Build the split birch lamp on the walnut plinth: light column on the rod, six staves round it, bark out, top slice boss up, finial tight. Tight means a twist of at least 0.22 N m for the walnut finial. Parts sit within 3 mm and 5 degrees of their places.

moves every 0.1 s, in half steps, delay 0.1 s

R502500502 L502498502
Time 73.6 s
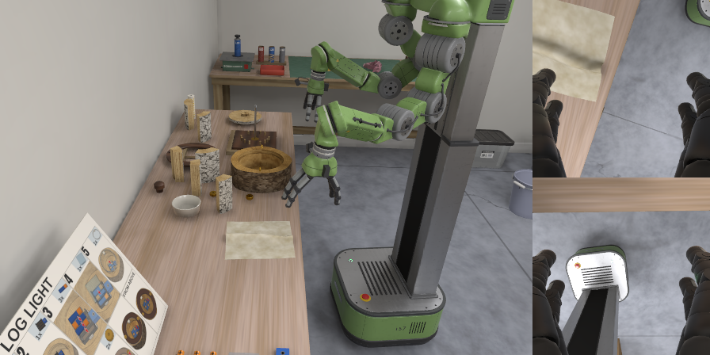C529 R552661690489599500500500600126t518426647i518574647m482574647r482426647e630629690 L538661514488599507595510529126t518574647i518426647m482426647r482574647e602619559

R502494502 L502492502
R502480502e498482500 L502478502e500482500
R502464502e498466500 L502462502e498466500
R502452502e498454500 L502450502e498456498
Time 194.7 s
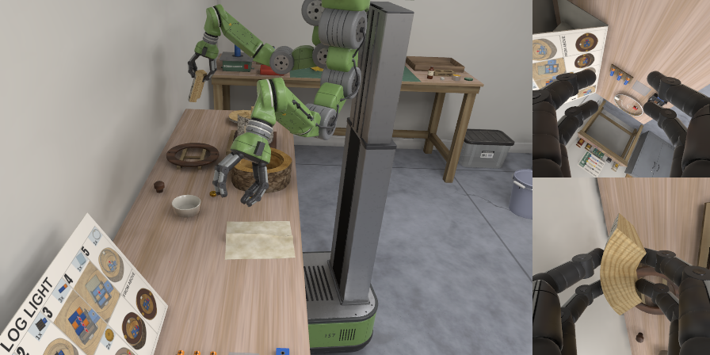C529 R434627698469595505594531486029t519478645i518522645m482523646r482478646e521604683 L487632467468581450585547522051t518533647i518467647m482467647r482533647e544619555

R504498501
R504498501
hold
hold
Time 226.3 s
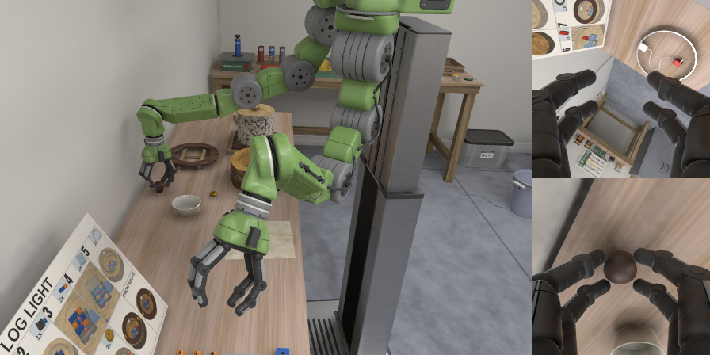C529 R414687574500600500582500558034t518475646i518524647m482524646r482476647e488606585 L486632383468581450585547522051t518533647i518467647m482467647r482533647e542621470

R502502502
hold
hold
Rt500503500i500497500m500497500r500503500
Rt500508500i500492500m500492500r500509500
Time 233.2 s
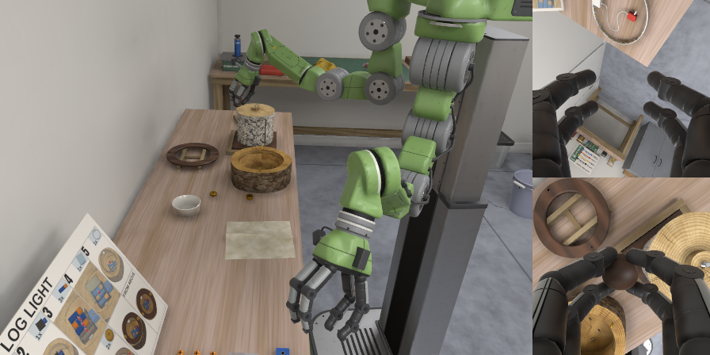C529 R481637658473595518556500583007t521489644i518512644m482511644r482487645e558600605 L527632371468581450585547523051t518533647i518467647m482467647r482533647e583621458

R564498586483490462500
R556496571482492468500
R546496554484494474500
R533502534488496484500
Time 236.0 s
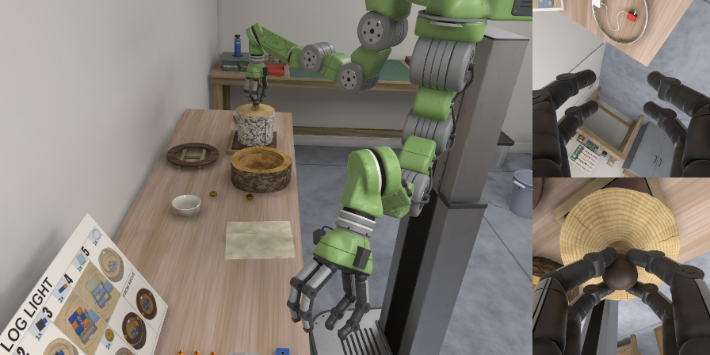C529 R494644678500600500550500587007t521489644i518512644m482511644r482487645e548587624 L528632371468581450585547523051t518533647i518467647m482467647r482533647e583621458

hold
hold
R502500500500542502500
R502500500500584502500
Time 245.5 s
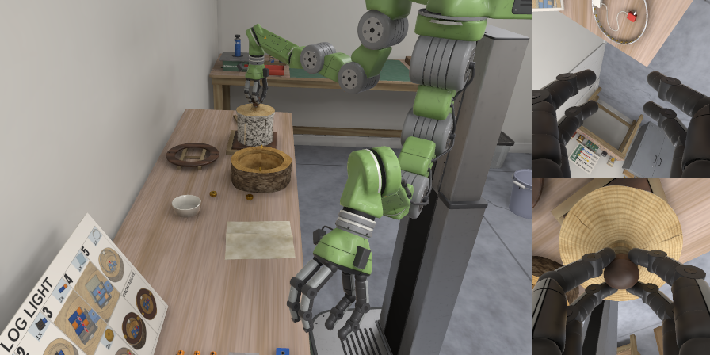C529 R494644677500600500555500583010t520488645i518514645m482511644r482489645e549588623 L528632372468581450585547523051t518533647i518467647m482467647r482533647e582622458

R500496500500592500500t498521488i500467481m500470482r500531481
R500496500500602500500t498519490i500470483m500472484r500529483
R500496500500604500500t498518491i500471485m500474486r500527485
R502496500500604500500t498517491i500472485m500475486r500526485
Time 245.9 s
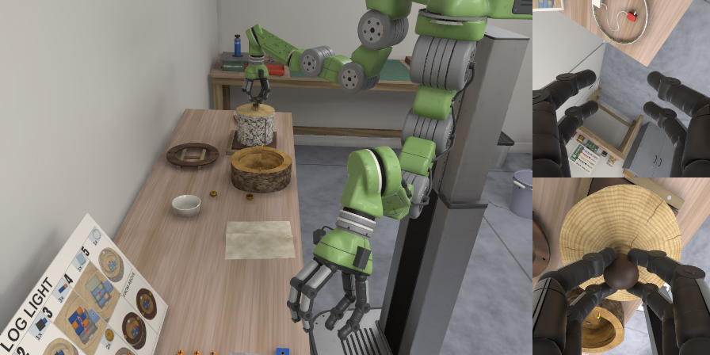C529 R494644677500600500597500526010t520488645i518514645m482511645r482489645e548591624 L528632371468581450585547523051t518533647i518467647m482467647r482533647e582622458

R502496500500604500500t498517492i500473486m500476487r500525486
R502496500500604500500t498516492i500474487r500525487
R502496500500604500500m500477488r500524487
R502496500502604500500
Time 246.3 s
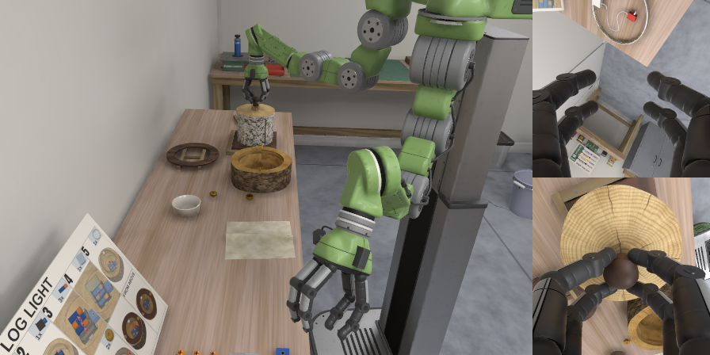C529 R494644677500600500587500451010t520488645i518514645m482511645r482489645e548595624 L528632371468581450585547523051t518533647i518467647m482467647r482533647e582622458

R502496500502604500500
R502496500500604500500
R504496499500602500500t498515493i500475488r500524488
R504496499500604500500
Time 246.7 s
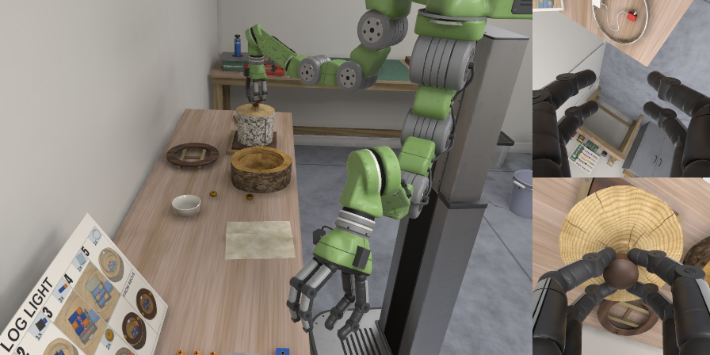C529 R494644677500600500528500404010t520488645i518514645m482511645r482488645e547599624 L528632372468581450585547523051t518533647i518467647m482467647r482533647e582622458

R504496499500604500500m500478489r500523488
R504496499500604500500i500476488
R504496497500604500500t498515493m500479489
R504496497500602500500i500477489r500522489
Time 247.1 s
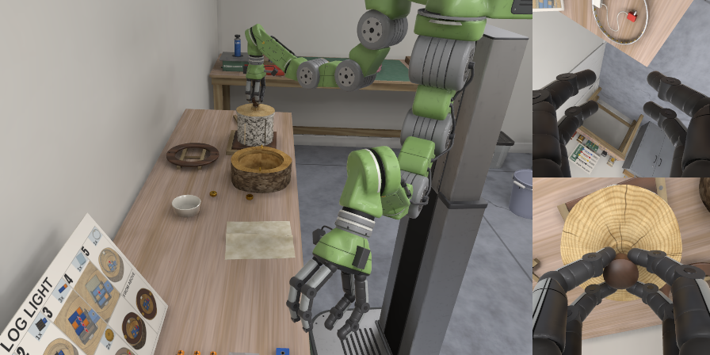C529 R494644678500600500453500412011t520488645i518514645m482512645r482488645e547602625 L527632372468581450585547523051t518533647i518467647m482467647r482533647e582622458

R504496497500602500500
R504496497500604500500
R504496497500604500500t498514493m500480490r500521489
R504496497500602500500i500478489
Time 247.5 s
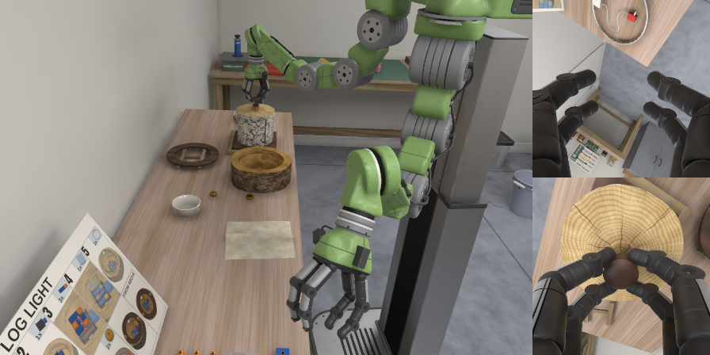C529 R494644678500600500405500470011t520488645i518514645m482512645r482488645e546605626 L528632372468581450585547522051t518533647i518467647m482467647r482533647e582622458

R503496495500604500500
R503496495500604500500e498502500
R501496496500602500500i500477489
R501496496500604502500
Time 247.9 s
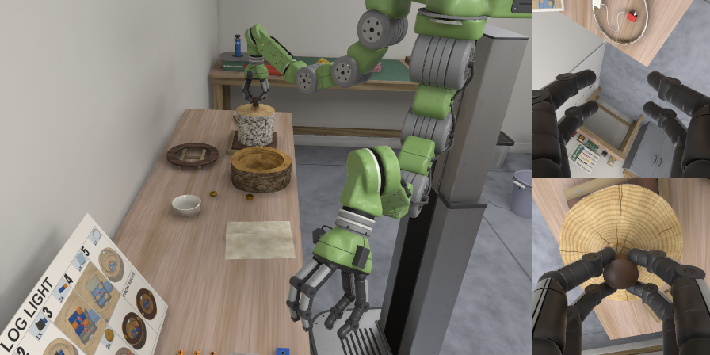C529 R494644678501600500410501544011t520488645i518514645m482512645r482488645e546606626 L528632372468581450585547522051t518533647i518467647m482467647r482533647e582622458

R501496496500604502500
R501496496500602500500
R501496496500580500500
R501496496500540500500
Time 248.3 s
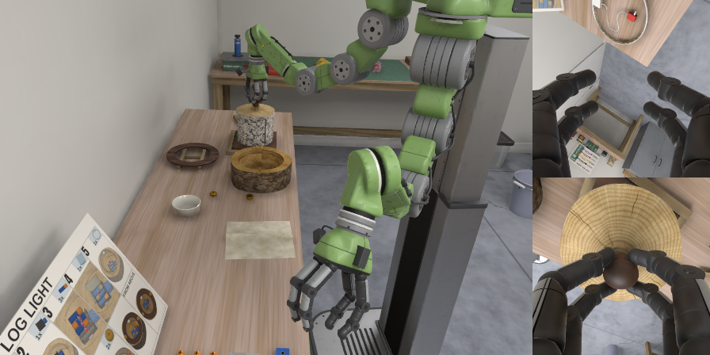C529 R494644678500600500456500590011t520488645i518514645m482512645r482488645e545608627 L528632372468581450585547522051t518533647i518467647m482467647r482533647e582622458

hold
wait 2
Rt499508496i500484493m500487494r500514493
Rt499497500i500498499m500501499r500500499
Rt499490501i500508501m500511501r500489501
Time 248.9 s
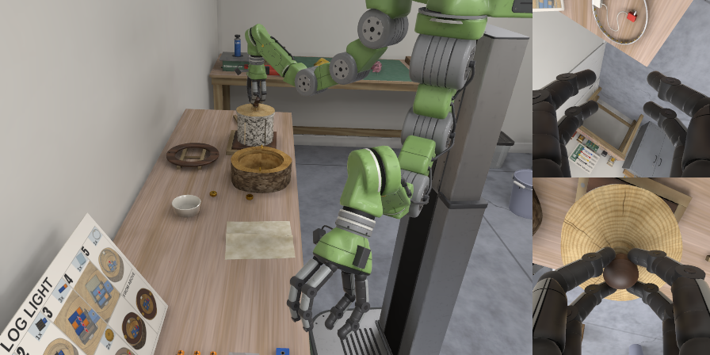C529 R494644678500600500466500594012t520487645i518514645m482512645r482488645e545608627 L528632372468581450585547522051t518533647i518467647m482467647r482533647e582622458

Rt499489501i500510501m500512501r500488501
Rt498490501i500510501m500512502r500488501
R502500498t499497501i500505501m500505501r500494501
Ri500501500r500499500
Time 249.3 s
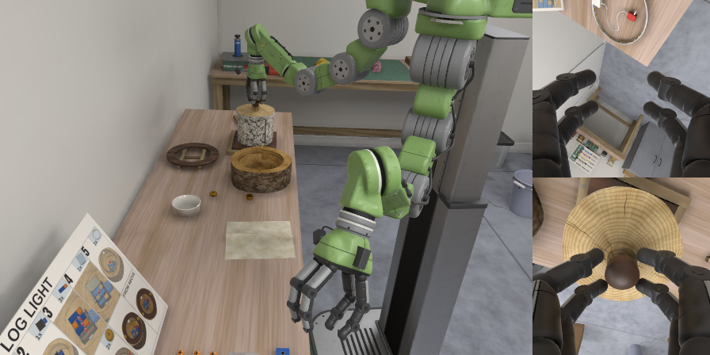C529 R494644677500600500466500594034t518475647i518525647m482525647r482475646e545608627 L528632371468581450585547523051t518533647i518467647m482467647r482533647e582622458

R504500501500492500500t500501500m500499500r500501500
R504498499500456500500
R502498500500418500500
R502498500500400500500
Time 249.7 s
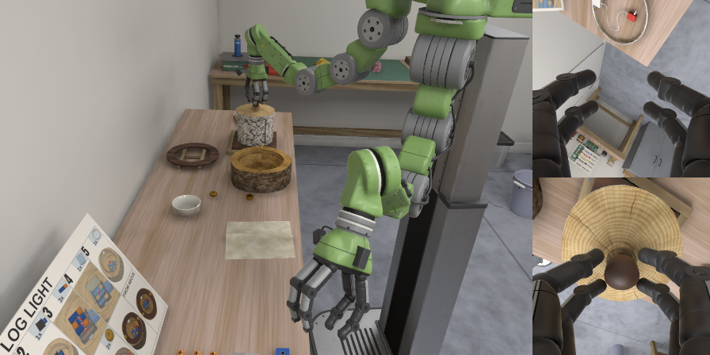C529 R494644678500600500438500579033t518476647i518525647m482524646r482475646e545608627 L528632372468581450585547523051t518533647i518467647m482467647r482533647e582622458

R502498498500398500500
R504498497500398500500
R502498500500396500500
R502498500500396500500
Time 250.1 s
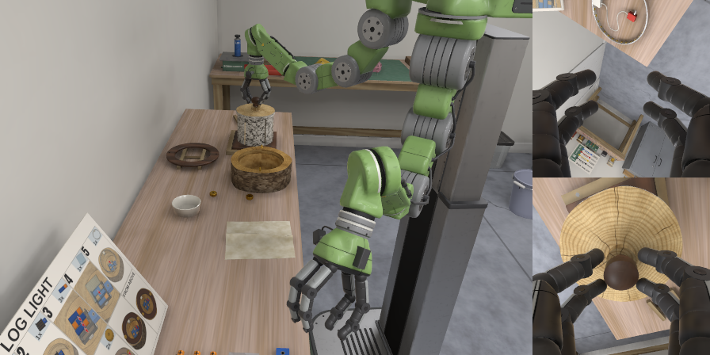C529 R494644677501600500401501513033t518476647i518525646m482524646r482475646e546606626 L528632371468581450585547523051t518533647i518467647m482467647r482533647e582622458

R502498500500396500500
R504498499500396500500
R502496500500398500500
R502498498500398500500
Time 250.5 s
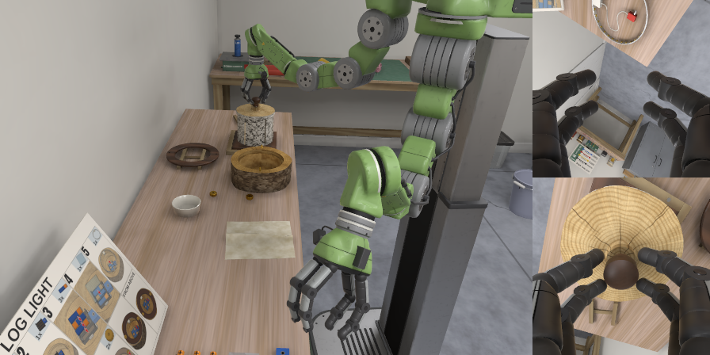C529 R494644678500600500420500440033t518476647i518525646m482524646r482475646e546603625 L528632372468581450585547523051t518533647i518467647m482467647r482533647e582622458

R502498498500396500500
R502498498500396500500
R504498499500398500500
R502498500500398500500
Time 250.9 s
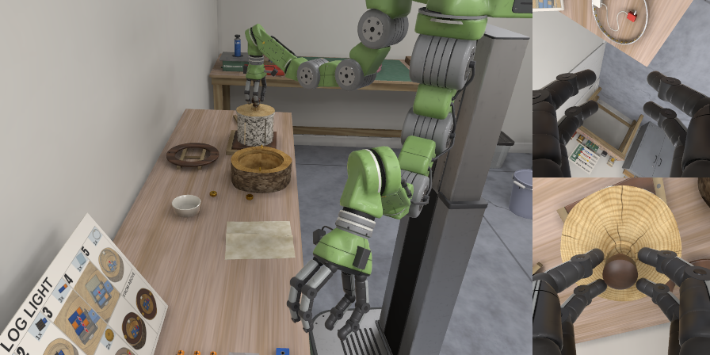C529 R494644677500600500484500401033t518476647i518525646m482524646r482475646e547601625 L528632371468581450585547523051t518533647i518467647m482467647r482533647e582622458

R502498500500396500500
R502498500500396500500
R504498499500398500500
R504498499500398500500
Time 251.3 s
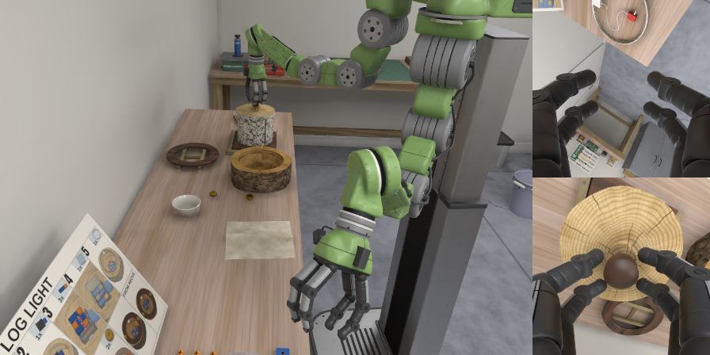C529 R494644677500600500558500418033t518476647i518525646m482524646r482475646e547598624 L528632371468581450585547523051t518533647i518467647m482467647r482533647e582622458

R502498500500398502500
R502498500500396502500
R502498498500396500500
R502498498500396500500
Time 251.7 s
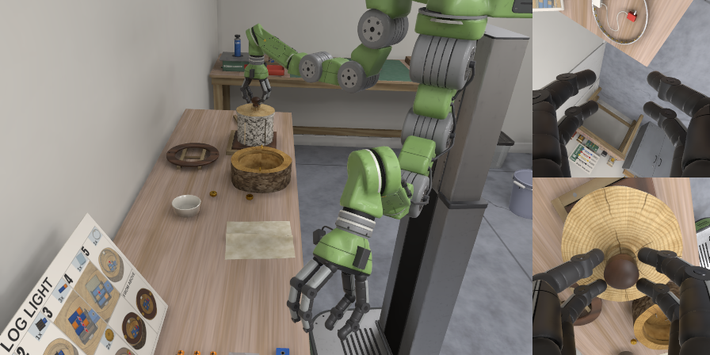C529 R494644677500600500598500482033t518476647i518525646m482524646r482475646e548594624 L528632371468581450585547523051t518533647i518467647m482467647r482533647e582622458

R502498500500396500500
R504498499500398500500
R502498500500398500500e504470497 Le500502500
R502498500500396502500
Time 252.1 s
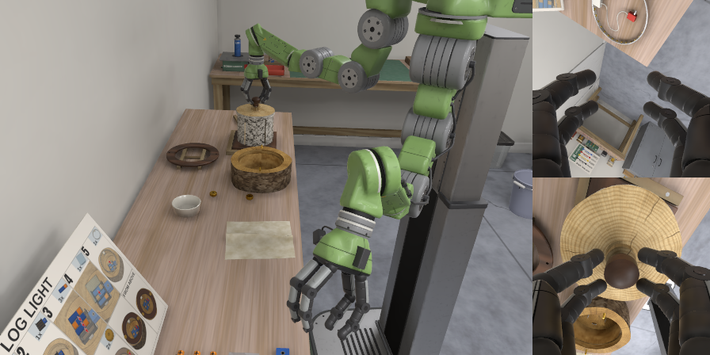C529 R494644677500600500583500555033t518476647i518525646m482524646r482475646e548590624 L528632372468581450585547523051t518533647i518467647m482467647r482533647e582622458

R502498500500404502500
R504500497500440500500
R502498500500478500500
hold
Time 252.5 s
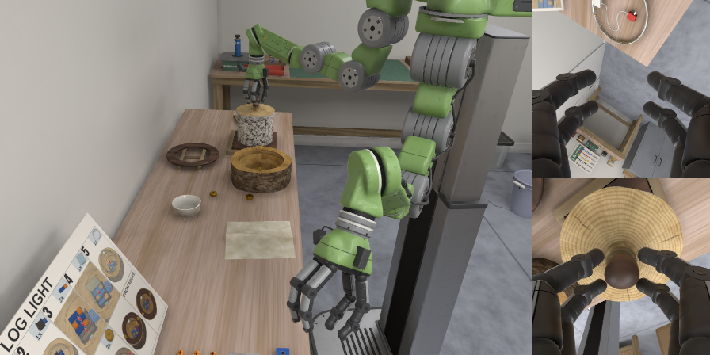C529 R494644677500600500549500587033t518476647i518525646m482524646r482475646e549587623 L528632371468581450585547523051t518533647i518467647m482467647r482533647e582622458

R502498500
Rt500503500i500497500m500498500r500502500
Rt500509500i500492500m500492500r500508500
Rt500503499i500496499m500496499r500504499
Rt500512496i500482494m500481494r500518494
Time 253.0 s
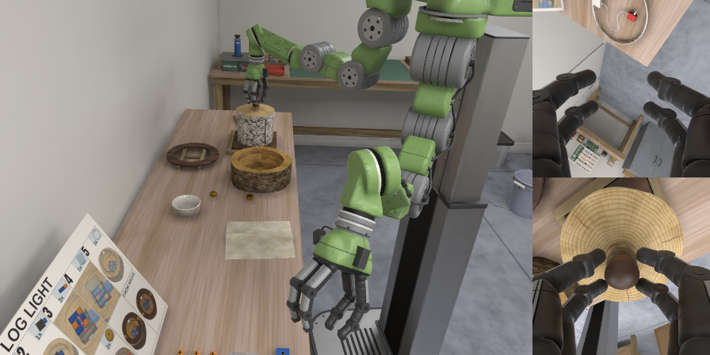C529 R494644677500600500550500587023t518481647i518520647m482520647r482480646e549587623 L528632371468581450585547523051t518533647i518467647m482467647r482533647e582622458

Rt500504500i500497500m500497500r500503500
Rt500499501i500503501m500503501r500498501
Rt500508497i500487495m500487495r500512496
Rt500520490i500470484m500470484r500529485
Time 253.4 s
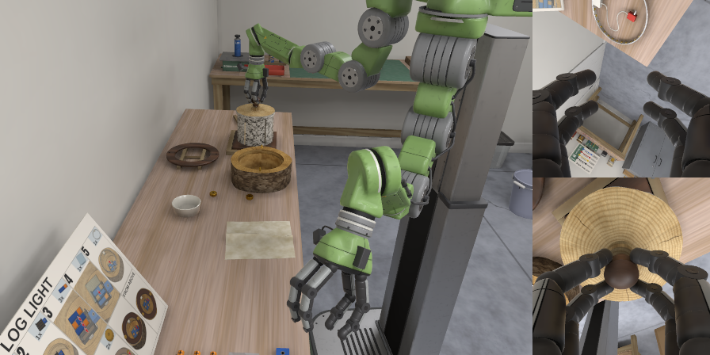C529 R494644677500600500550500587018t519484646i518517646m482517646r482483646e549587623 L528632371468581450585547523051t518533647i518467647m482467647r482533647e582622458

R502498500500506500500t500527484i500460475m500461475r500538476
R502498500500542500500t499524486i500463477m500463477r500535478
R502496498500582500500m500465478
R502496498500600500500i500465478r500535478
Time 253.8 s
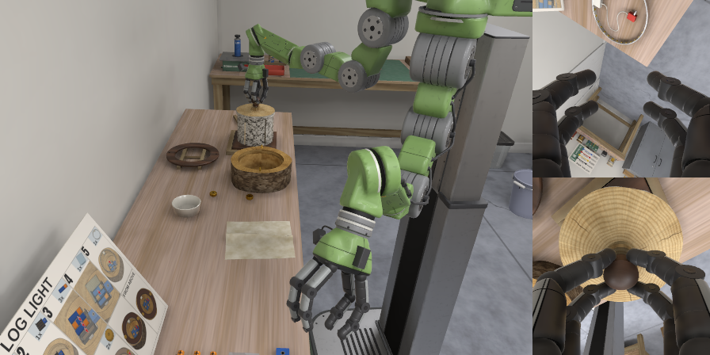C529 R494645678500600499567500574009t519488644i518513644m482512644r482487644e548588624 L528632372468581450585547522051t518533647i518467647m482467647r482533647e582622458

R502496498500604500500
R502496498502604500500
R502496498502602500500
R502496498500604500500
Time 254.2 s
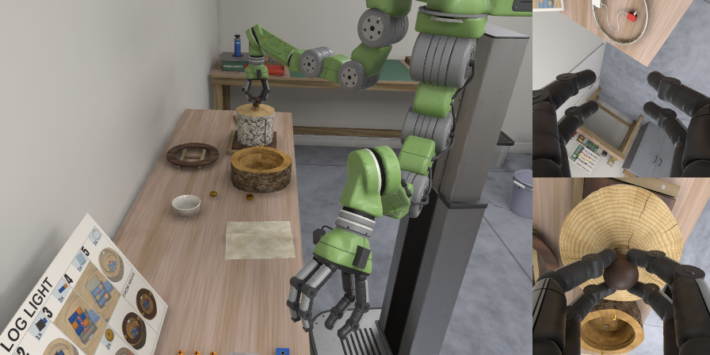C529 R494645678500600500600500507009t519488644i518513644m482512644r482487644e548593624 L528632372468581450585547523051t518533647i518467647m482467647r482533647e582622458

R502496498500604500500
R502496498500604500500
R502496498500604500500
R502496498500604500500
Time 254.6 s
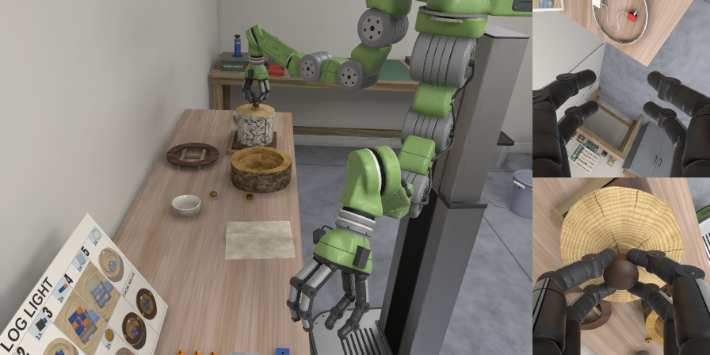C529 R494645677500600500576500435009t519488644i518513644m482512644r482487644e548596624 L528632372468581450585547522051t518533647i518467647m482467647r482533647e582622458

R502496498502602500500
R502496498502604500500
R502496498500604500500
R502496500500602500500
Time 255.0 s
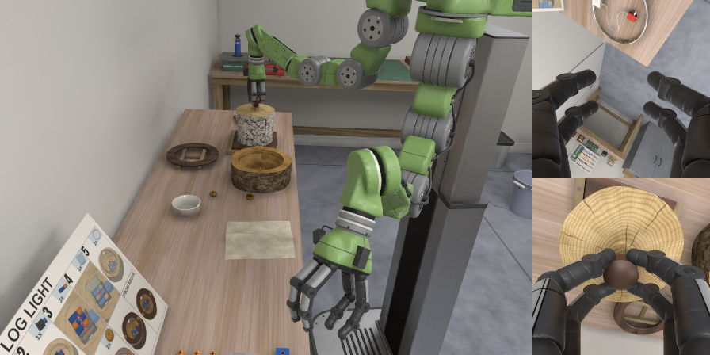C529 R494645677500600501509501400009t519488644i518513644m482512644r482487644e547600624 L528632372468581450585547523051t518533647i518467647m482467647r482533647e582622458

R502496500500604500500
R502496498500604500500
R502496498500604500500
R502496498500604500500
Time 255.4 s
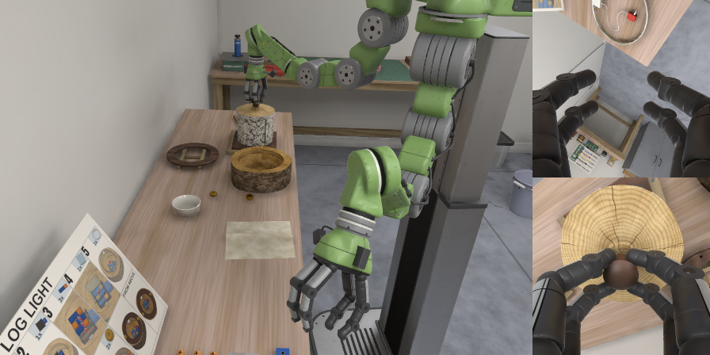C529 R494645678500600500437500422009t519488644i518513644m482512644r482487644e546603625 L528632372468581450585547523051t518533647i518467647m482467647r482533647e582622458

R504496497500604500500
R504496497500602500500
R504496497500604500500
R504496497500604502500
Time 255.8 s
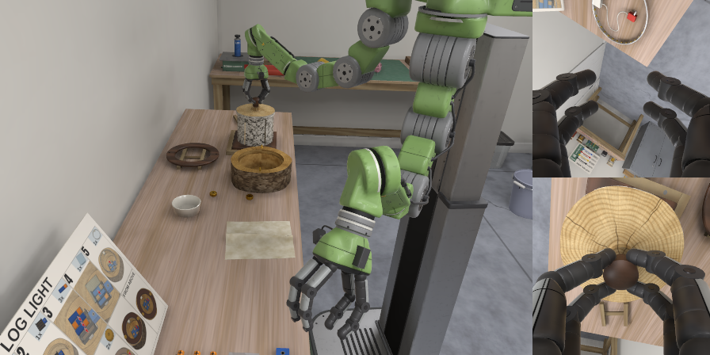C529 R494645678501600500401501488009t519488644i518513644m482512644r482487644e546605626 L527632372468581450585547522051t518533647i518467647m482467647r482533647e582622458

R502496498500604502500
R502496498500604500500
R502496498500602500500
R502496498500602500500
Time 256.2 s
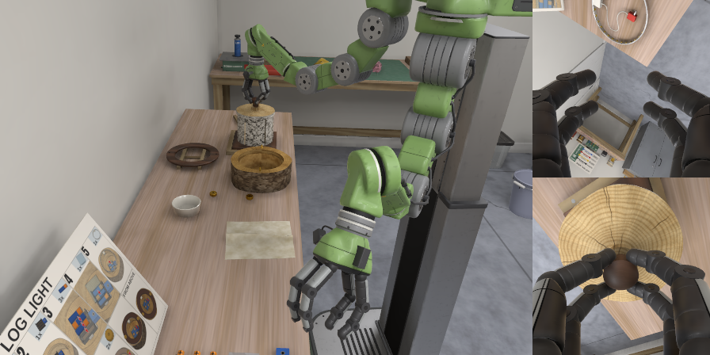C529 R494645678500600500421500561009t519488644i518513644m482512644r482487644e545607626 L528632372468581450585547523051t518533647i518467647m482467647r482533647e582622458

R502496498500596500500i501465478m501466478r501535477
R502496498500562500500
Re503490495
hold
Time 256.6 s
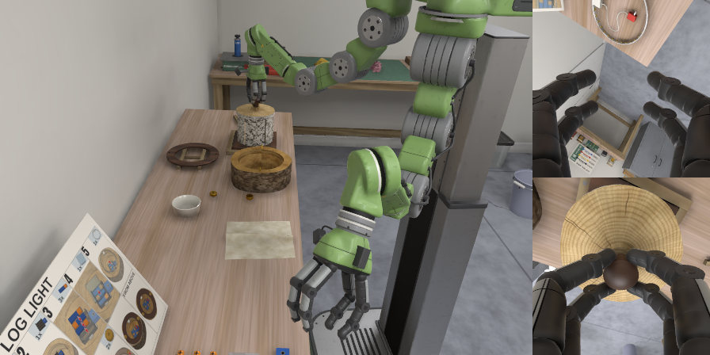C529 R494645678501600500466501594009t519488644i518513644m482512644r482487644e545608627 L528632372468581450585547522051t518533647i518467647m482467647r482533647e582622458

Ri501465478m501466478r501535477
Ri501465477m501466478r501535477
Rt499517491i501472485m501473485r501528484
Rt500506497i500490496m500490496r500510496
Rt500499500i500500501m500501500r500500501
Rt500499500i500501500r500499500
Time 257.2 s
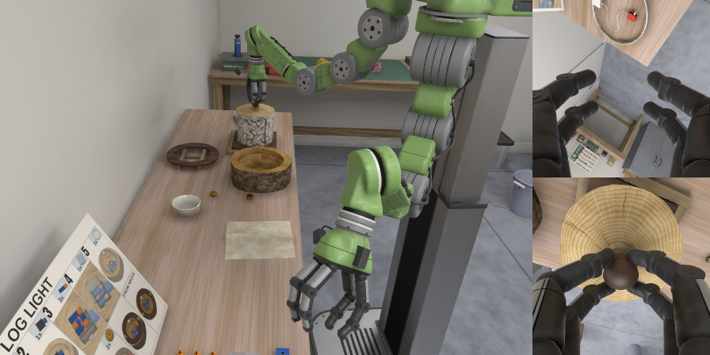C529 R494645678501600500465500594012t520486644i518514645m482514645r482486645e545608627 L528632372468581450585547522051t518533647i518467647m482467647r482533647e582622458

Rt500499500i500501500m500501500r500499500
Rt500498499i500501499m500501499r500499499
Rt499495500i500505500m500505500r500495500
Rt499492502i500508501m500508501r500492501
Rt499493502i500509502m500509502r500491502
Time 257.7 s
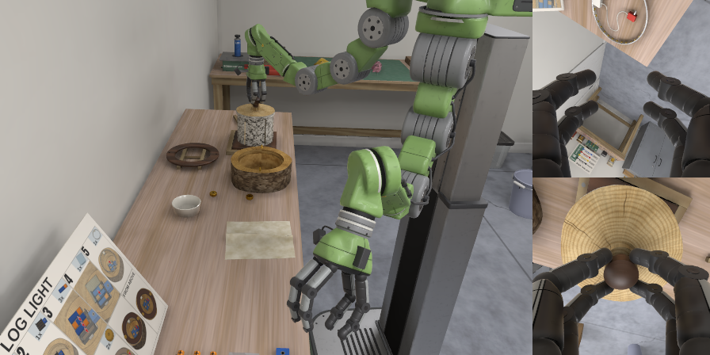C529 R494645678501600500465500594020t519482644i518518645m482518645r482482645e545607627 L528632372468581450585547523051t518533647i518467647m482467647r482533647e582622458

Ri500505501r500494501
R504498499500494502500m500502501r500498501
R504498499500458502500
R504498499500420500500
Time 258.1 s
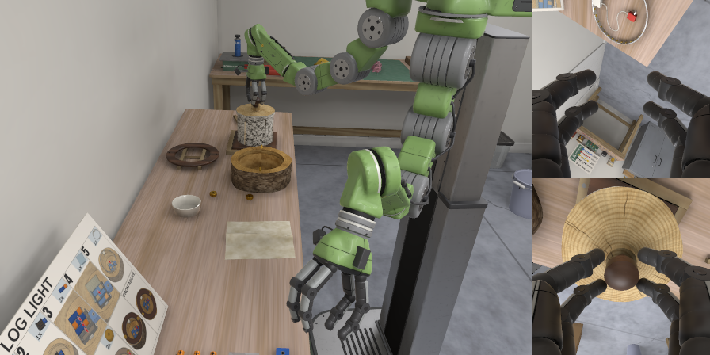C529 R494645677500600500460500592032t519476646i518524646m482525647r482475646e546608626 L528632371468581450585547523051t518533647i518467647m482467647r482533647e582622458

R502500498500400500500
R502498498500396500500
R502498498500396500500
R502498500500398500500
